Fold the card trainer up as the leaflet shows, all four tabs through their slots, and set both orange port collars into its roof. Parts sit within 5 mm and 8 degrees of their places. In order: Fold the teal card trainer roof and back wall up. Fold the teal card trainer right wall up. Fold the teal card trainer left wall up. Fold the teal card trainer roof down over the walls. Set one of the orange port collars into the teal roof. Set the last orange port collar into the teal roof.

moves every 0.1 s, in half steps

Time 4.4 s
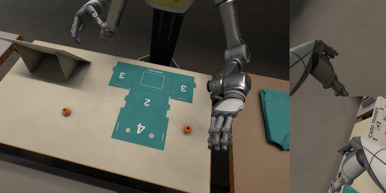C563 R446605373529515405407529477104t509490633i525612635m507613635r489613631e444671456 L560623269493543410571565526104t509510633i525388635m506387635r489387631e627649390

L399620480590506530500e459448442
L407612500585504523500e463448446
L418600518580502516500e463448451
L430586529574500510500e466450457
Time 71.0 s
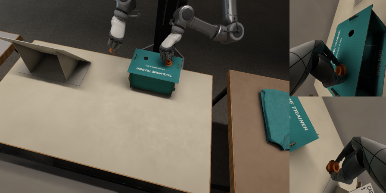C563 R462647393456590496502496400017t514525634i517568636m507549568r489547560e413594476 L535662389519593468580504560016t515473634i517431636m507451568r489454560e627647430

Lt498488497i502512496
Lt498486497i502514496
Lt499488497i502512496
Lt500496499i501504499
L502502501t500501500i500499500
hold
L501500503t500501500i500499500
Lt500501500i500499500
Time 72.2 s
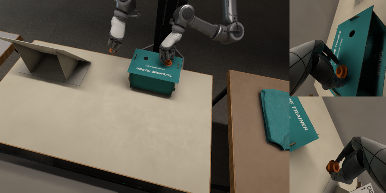C563 R462647393456590496502496400017t514525634i517568636m507549568r489547560e413594476 L535660389519593468580504560032t513483634i517419636m507452572r489456564e627646430

L516426488505502507500t498510500i499489500m500500507r501502507
L528428472512502516500t499505500m500501506r500500505
R506498501500498500500 L540452458519504524500t500501500i500497500m500501505r500500503
R538494505500490500500 L551474448523504528500t500498500
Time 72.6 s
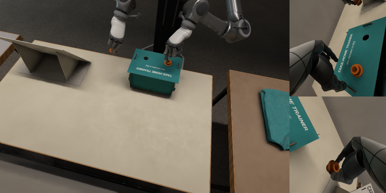C563 R463647393457590495504496400017t514525634i516568636m507549568r489547560e413594476 L541648382506597478581508558042t512490634i516410636m507453579r489456571e632641427

R578490507500478500500 L553488447525504529500
R601488511499472502500 L555494448523504528500
R605490511500470500500i501490497r500499501e534502457 L552494449522504530500
R604490510500470500500 L551494448522504530500
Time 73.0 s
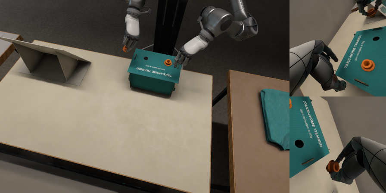C563 R483645395458590486523496403017t514525634i516567636m507549568r489547560e419596470 L550647372486599495580515558040t512488634i516410636m507453580r489456571e644640431

R602490509500470500500t501510498i502489496 L550496449523504528500
R601496511500470500500t501509498i501490497 L545496454520504526500
R596506511500470500500 L540496460517502523500
R568526509501480498500t501511498e529522475 L524496476512502516500
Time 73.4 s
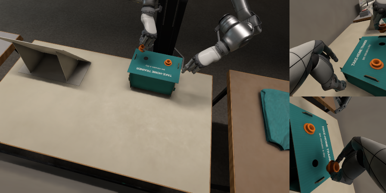C563 R503645396461589478543497410017t514525634i516567636m507549568r489546561e427597461 L559646363469594509579520558040t512488634i516410636m507453580r489456571e649638433

R533540506501490498500t501511498e515524490 L509498491
R509532505t502513498i502488497
Rt501509499i501491498
hold
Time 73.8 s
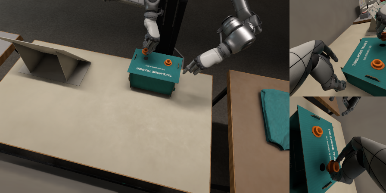C563 R506651396462590478545497411017t514525634i516567636m507549568r489546561e429601459 L559646363467594511579521558040t512488634i516410636m507453580r489456571e649638433

hold
hold
hold
L496496503
R496498503
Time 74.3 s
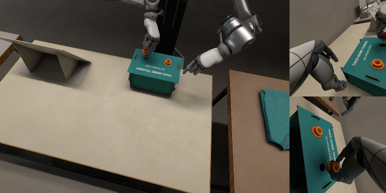C563 R506651396462590478545497411017t514525634i516567636m507549568r489546561e429601459 L559646363467594511579521558040t512488634i516410636m507453580r489456571e649638433

hold
L498498504
hold
hold
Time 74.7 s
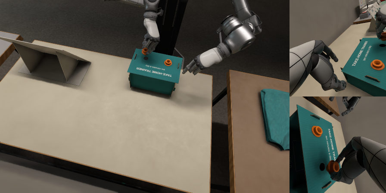C563 R505651396462590478545497411017t514525634i516567636m507549568r489546561e429601460 L559646363467594511579521558040t512488634i516410636m507453580r489456571e648638433

R500512496507498488500
R499524488510498476500
R495528488514500469500t501511498i502489497
R491524495514500469500t501512497i502488496
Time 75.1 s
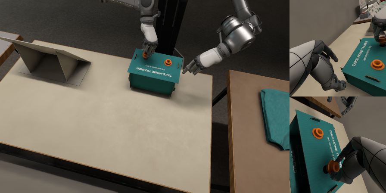C563 R506655394474595484545497411017t514525634i516567636m507549568r489546561e426604463 L559646363467594511579521558040t512488634i516410636m507453580r489456571e648638433

R491518500510500478500t501514497i502486495
R497510501504500488500t501516496i502484494
R499506502t501515497i502487496
R499502502t501510498i501492498r500501499
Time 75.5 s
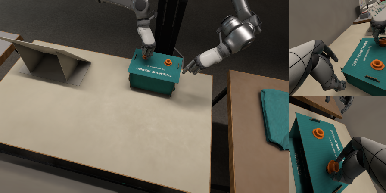C563 R505658394484598488545497411016t514525634i517567635m507549568r489546561e424606466 L559646363467594511579521558040t512488634i516410636m507453580r489456571e649638433

R496502500t501510498
R494500499t501510498
R492500498t501510498
R491500500
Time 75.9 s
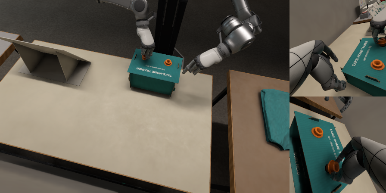C563 R504658394484598488545496411017t514525634i516567636m507549568r489547560e423606466 L559646363467594511579521558040t512488634i516410636m507453580r489456571e648638433

hold
hold
hold
hold
hold
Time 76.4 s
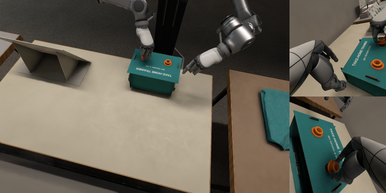C563 R504659394484598488545496411017t514525634i516567636m507549568r489547560e423606467 L559646363467594511579521558040t512488634i516410636m507453580r489456571e648638433

R501498503
hold
R501498503
hold
hold
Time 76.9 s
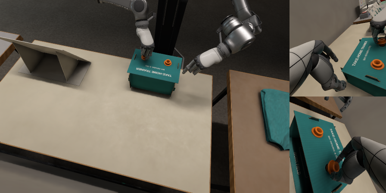C563 R504659394484598488545496411017t514525634i516567636m507549568r489547560e423606467 L559646363467594511579521558040t512488634i516410636m507453580r489456571e648638433

R504500505496500507500
R510504507492500519500
R513506509488500527500
R514506508485500528500t501510498i502490497r500499501
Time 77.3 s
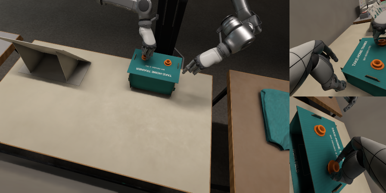C563 R505659394476596485545497411017t514525634i516567636m507549568r489547560e426607464 L559646363467594510579521558040t512488634i516410636m507453580r489456571e648638433

R512506507486500526500t501512497i502488496
R508508506491500518500t501514497i502486496
R504510505t501513497i502488496
R500512504t501510499i501492498r500501499
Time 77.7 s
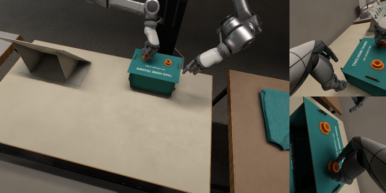C563 R506661395462590477545496411017t514525634i517567636m507549568r489546561e431609460 L559646363467594511579521558040t512488634i516410636m507453580r489456571e648638433

R498510504t501510499e500500500
R499506502t501510498
R499506502t501511498i501490497
Rt501513497i502488496
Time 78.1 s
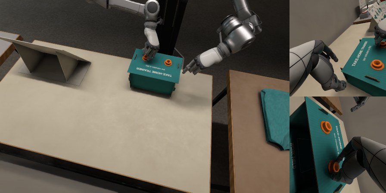C563 R506662395462590477545496411017t514525634i517567636m507549568r489547560e431609460 L559646363467594510579521558040t512488634i516410636m507453580r489456571e648638433

Rt501515497i502487496
Rt501516496i502485495
R499504502t501508498i501493498
R499502502t500500501i500501500
Rt500499500
R498500504i500501500
Rt500499500i500501500
Rt500499500i500501500
R499496502t499495500i500505500m500500501r500500501
